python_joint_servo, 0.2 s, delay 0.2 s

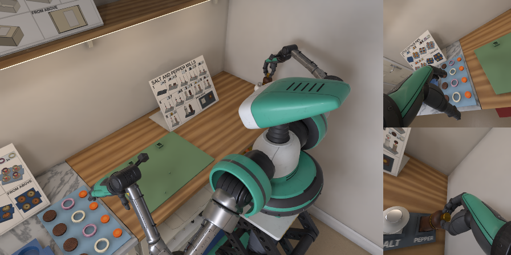R joints 56 93 -43 71 90 -61 -2, 447 -680 188, -1 0 -100, 94 -33 -1, 16, tips 15 31 124, 23 61 124, 6 64 125, -10 40 61, -21 40 55. L joints -3 55 55 126 63 -108 16, 341 480 239, 0 0 -100, -96 -26 0, 96, tips 15 12 123, 21 -106 124, 4 -106 125, -13 -107 122, -28 -104 102. Torso joints 266. Base. Camera -231 702 1037, 52 -55 -65, -73 -69 0
right.servo_j([0.976, 1.630, -0.748, 1.245, 1.579, -1.072, -0.038])
right.gripper.move(0.016)
right.move_thumb(0.015, 0.031, 0.124)
right.move_index(0.023, 0.061, 0.124)
right.move_middle(0.006, 0.064, 0.125)
right.move_ring(-0.010, 0.040, 0.061)
right.move_little(-0.021, 0.040, 0.055)
left.servo_j([-0.060, 0.956, 0.962, 2.206, 1.100, -1.881, 0.277])
left.gripper.move(0.096)
left.move_thumb(0.015, 0.012, 0.123)
left.move_index(0.021, -0.106, 0.124)
left.move_middle(0.004, -0.106, 0.125)
left.move_ring(-0.013, -0.107, 0.122)
left.move_little(-0.028, -0.104, 0.102)
torso.move(0.266)
base.move(0.000, 0.000, 0.000)

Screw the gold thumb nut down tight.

right.servo_j([0.965, 1.528, -0.662, 1.384, 0.984, -1.385, 0.947])
right.gripper.move(0.001)
right.move_thumb(0.016, 0.042, 0.121)
right.move_index(0.023, 0.057, 0.123)
right.move_middle(0.006, 0.056, 0.122)
right.move_ring(-0.010, 0.041, 0.057)
right.move_little(-0.021, 0.041, 0.052)
left.servo_j([-0.061, 0.955, 0.963, 2.206, 1.100, -1.881, 0.276])
